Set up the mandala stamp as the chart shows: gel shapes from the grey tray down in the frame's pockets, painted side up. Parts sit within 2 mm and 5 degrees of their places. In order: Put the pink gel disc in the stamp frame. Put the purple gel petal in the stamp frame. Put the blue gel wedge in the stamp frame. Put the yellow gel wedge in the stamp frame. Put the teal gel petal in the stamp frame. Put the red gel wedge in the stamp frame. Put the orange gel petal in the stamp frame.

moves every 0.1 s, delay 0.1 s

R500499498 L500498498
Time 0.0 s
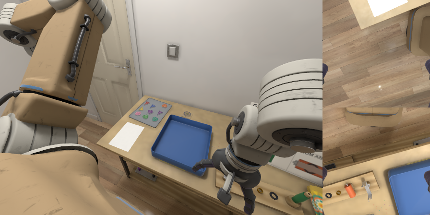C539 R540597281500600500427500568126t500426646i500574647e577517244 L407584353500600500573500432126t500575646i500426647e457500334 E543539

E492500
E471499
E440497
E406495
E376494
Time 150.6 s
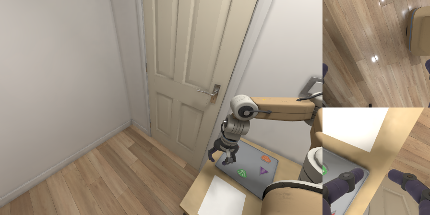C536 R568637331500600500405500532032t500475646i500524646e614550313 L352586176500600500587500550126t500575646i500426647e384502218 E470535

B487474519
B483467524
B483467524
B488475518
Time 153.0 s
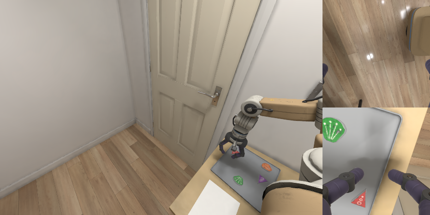C536 R592646348499600499423500564032t500475646i500524646e617550309 L352586176500600500587500550126t500575646i500426647e384502218 E470535

R539514528501516499500
R538516527501516499500
R535518525501516500500
R527518519501514500500
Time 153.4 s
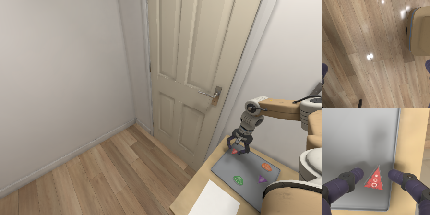C536 R608653360500600499439500579032t500475646i500524646e612554313 L352586176500600500587500550126t500575646i500426647e384502218 E470535

R518515512501511499500
R508509506
hold
hold
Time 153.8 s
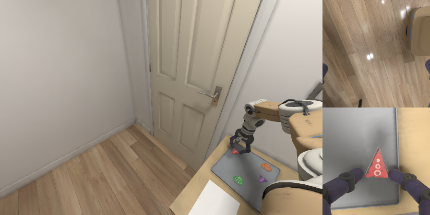C536 R614659364500600500449500586032t500475646i500524646e605560319 L352586176500600500587500550126t500575646i500426647e384502217 E470535

R500498499
R500499499
R500504499500501500500
R499510499
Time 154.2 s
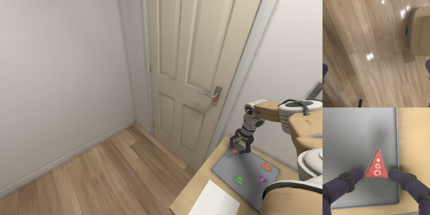C536 R614659364500600500449500586032t500475646i500524646e605560319 L352586176500600500587500550126t500575646i500426647e384502217 E470535

R499512499
R500511499
R500508499
R500505499
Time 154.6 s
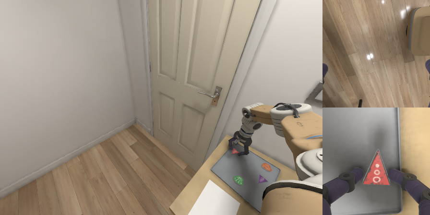C536 R614665365500600500450500587032t500475646i500524646e601564320 L352586176500600500587500550126t500575646i500426647e384502217 E470535

R500502499
hold
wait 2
Rt500504500i500496500
hold
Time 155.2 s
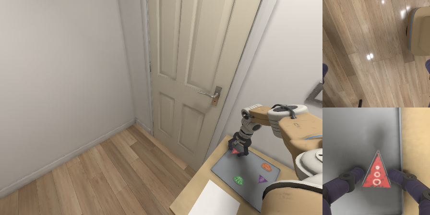C536 R614666365500600500450500587032t500475646i500523646e600565320 L352586176500600500587500550126t500575646i500426647e384502218 E470535

Rt500504500
Rt500504500i500495500
Rt500505500
Rt500501499i500497499
Rt500503498i500492497
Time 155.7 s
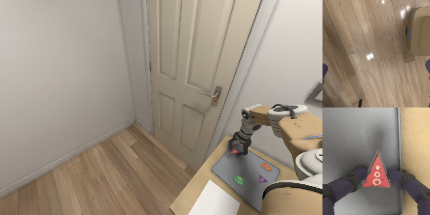C536 R614666365500600500450500587025t500481646i500522647e601565320 L352586176500600500587500550126t500575646i500426647e384502218 E470535

Rt500506497i500487495
Ri500489497
Rt500504499i500495499
Rt500502500i500496500
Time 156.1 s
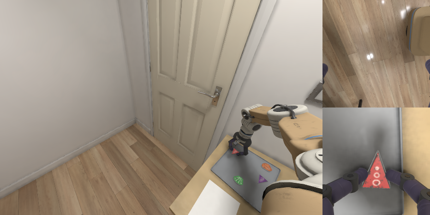C536 R614666365500600500450500587023t500481645i500520646e600565320 L352586176500600500587500550126t500575646i500426647e384502217 E470535

hold
Rt500503499i500496499
R500496499t500505498i500494498
R499490499t500504499i500496499
R498479498t500503499
R496468495500498500500
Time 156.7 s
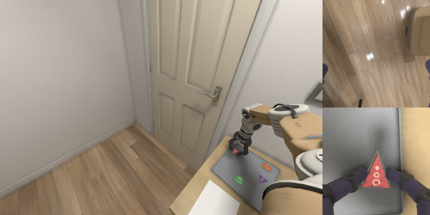C536 R614664365500600500450500587023t500480645i500520646e601564320 L352586176500600500587500550126t500575646i500426647e384502217 E470535

R487465488500496500500
R475468479500494500500
R465475472500493500500t500505499i500494498
R461482469499493500500i500492497
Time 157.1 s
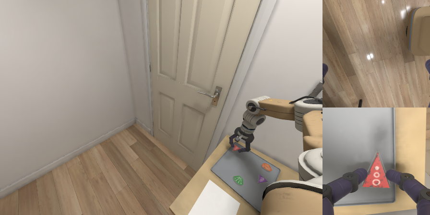C536 R609652361500600501446500584024t500480646i500520646e612554314 L352586176500600500587500550126t500575646i500426647e384502217 E470535

R458486468499493501500t500506498i500491497
R458487468499493501500t500507498i500490497
R459488468499493501500t500508497i500489497
R459488467499493501500
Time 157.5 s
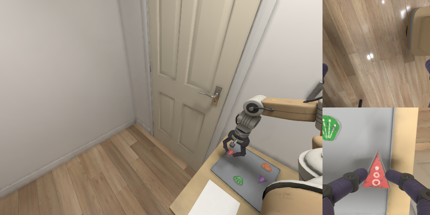C536 R593646348501600501438500578022t500481646i500520646e617550308 L352586176500600500587500550126t500575646i500426647e384502218 E470535

R458488467499493501500t500509497i500488496
R460488469499493501500
R465489473499494501500e490501513
R473492479499495500500
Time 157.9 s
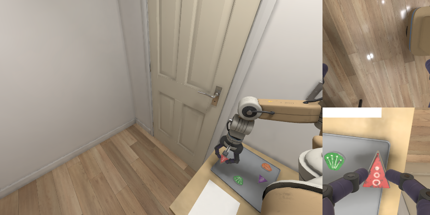C536 R576641336500600501430499571022t500481646i500520646e616550309 L352586176500600500587500550126t500575646i500426647e384502218 E470535

R482494486499496500500
Rt500507498i500490497
Rt500504499i500494499
Rt500503499i500495499
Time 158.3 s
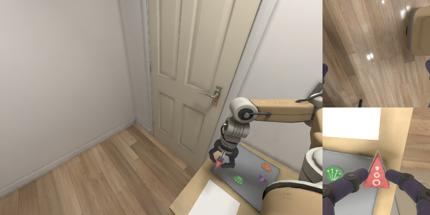C536 R568639330501600500426500568022t500481646i500520646e614550313 L352586176500600500587500550126t500575646i500426647e384502218 E470535

R500499499
hold
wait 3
R500499500
hold
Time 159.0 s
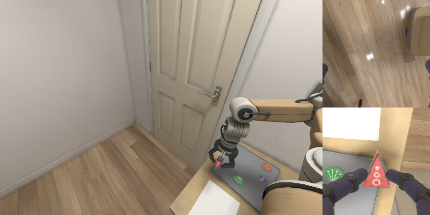C536 R568639330500600500426500568023t500481646i500520647e613550313 L352586176500600500587500550126t500575646i500426647e384502218 E470535

hold
hold
B499500500
B496499499
B491497498
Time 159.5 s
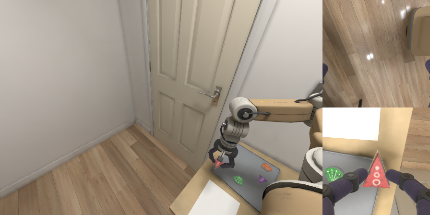C536 R568639330500600500426500568023t500481646i500520647e613550313 L352586176500600500587500550126t500575646i500426647e384502218 E470535

B486495497
B482494497
B477493496
B473492495
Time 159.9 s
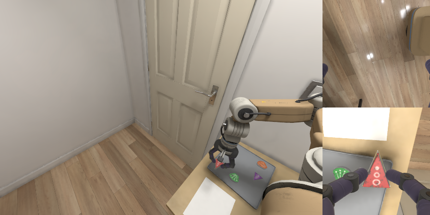C536 R568639330500600500426500568023t500481646i500520647e614550312 L352586176500600500587500550126t500575646i500426647e384502217 E470535

B468490493
B463488492
B459487492
B454486492
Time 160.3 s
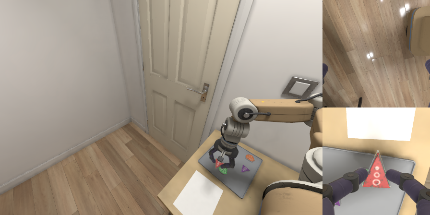C536 R568639330500600500426500568023t500481646i500520647e614550313 L352586176500600500587500550126t500575646i500426647e384502217 E470535

B451485491
B449484490
B445483489
B441482488
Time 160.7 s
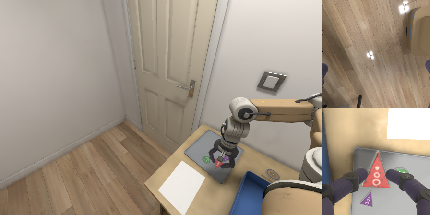C536 R568639330500600500426500568023t500481646i500520647e613550313 L352586176500600500587500550126t500575646i500426647e384502218 E470535

B439482488
B436481487
B433480487
B430479486
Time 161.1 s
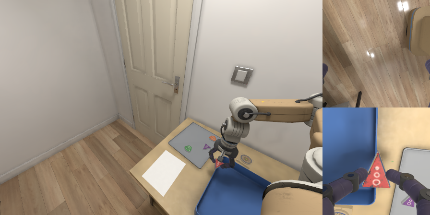C536 R568639330500600500426500568023t500481646i500520647e613550313 L352586176500600500587500550126t500575646i500426647e384502217 E470535

B430479486
B428478486
B427477486
B425477485
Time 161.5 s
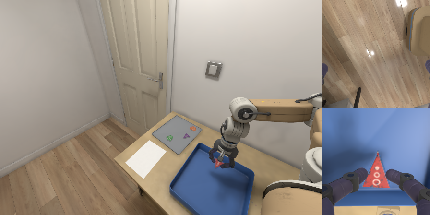C536 R568639330500600500426500568023t500481646i500520647e613550313 L352586176500600500587500550126t500575646i500426647e384502218 E470535

B423477485
B423477485
B423477485
B424477485
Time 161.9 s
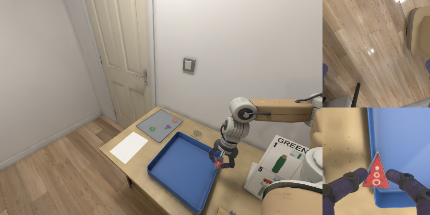C536 R568639330500600500426500568023t500481646i500520647e613550313 L352586176500600500587500550126t500575646i500426647e384502218 E470535

B426478486
B426478486
B427478486
B427478485
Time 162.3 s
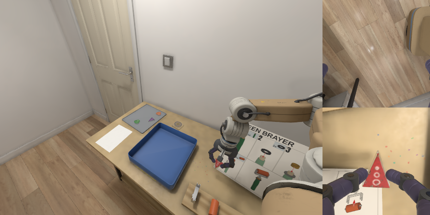C536 R568639330500600500426500568023t500481646i500520647e613550313 L351586176500600500587500550126t500575646i500426647e384502218 E470535

B429478486
B432479487
B435480487
B435481487
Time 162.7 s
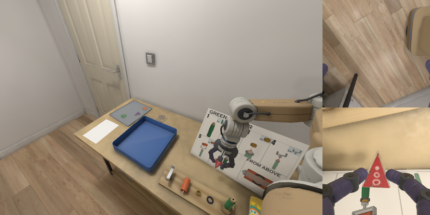C536 R567639330500600500426500568023t500481646i500520647e612550314 L351586176500600500587500550126t500575646i500426647e383502218 E470535

B439482488
B444483489
B446483489
B449484490
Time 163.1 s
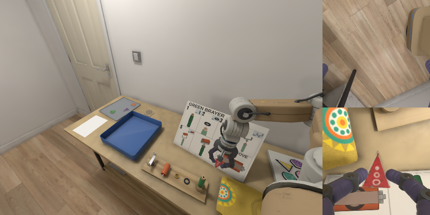C536 R567639330500600500426500568023t500481646i500520647e613550314 L351586177500600500587500550126t500575646i500426647e383502218 E470535

B454486491
B458487492
B462488493
B466490493
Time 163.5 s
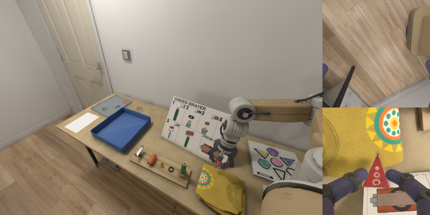C536 R567639330500600500426500568023t500481646i500520647e613550313 L351586177500600500587500550126t500575646i500426647e384502218 E470535

B470491494
B475492495
B480493496
B485495497
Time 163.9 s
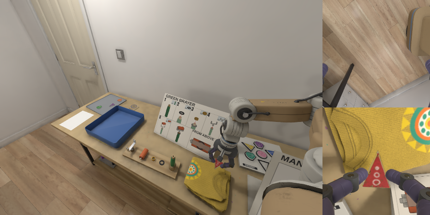C536 R568639330500600500426500568023t500481646i500520647e613550314 L351586177500600500587500550126t500575646i500426647e384502218 E470535

B489497498
B493498499
hold
hold
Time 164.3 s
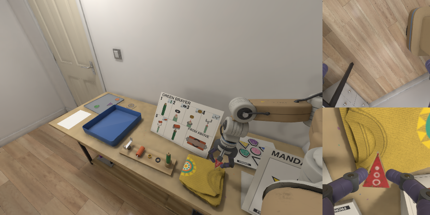C536 R568639330500600500426500568023t500481646i500520647e613550313 L351586177500600500587500550126t500575646i500426647e384502218 E470535

hold
R508500504500499500500
R518502510500497500500
R529505518500495500500
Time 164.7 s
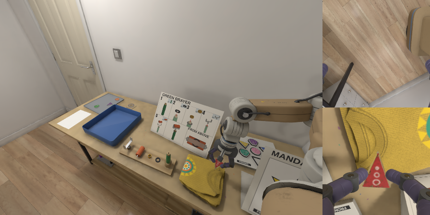C536 R569639331500600500426500567023t500481646i500520647e614550313 L352586176500600500587500550126t500575646i500426647e384502218 E470535

R536508523500494500500
R542509527501494500500
R543508528501494500500t500505499i500493498
R543507529501494500500t500506498i500492497
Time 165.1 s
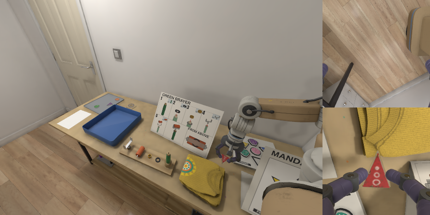C536 R582643340500600499421501561023t500481646i500520647e617549308 L352586176500600500587500550126t500575646i500426647e384502218 E470535

R544508528501494500500i500490497
R545508527501494500500t500507497i500489496
R546507524501494500500t500508497i500488496
R549506519501493499500
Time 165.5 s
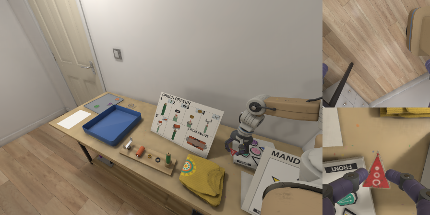C536 R600646352499600500416500555022t500481646i500520646e617550308 L352586176500600500587500550126t500575646i500426647e384502218 E470535

R551505512501493499500t500508497i500488496
R550506501500494499500
R549508490500494499500
R545512480501494499500
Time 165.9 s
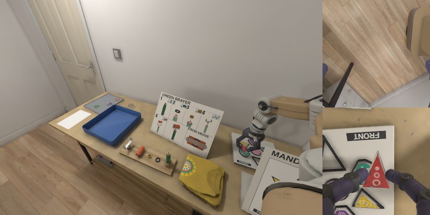C536 R621649357499600500411500547021t500482645i500520646e615552311 L352586176500600500587500550126t500575646i500426647e384502217 E470535

R537515475501494500500t500507498i500489497
R526517479501495500500t500508498i500488496
R516517486500496500500
R507511493t500509497
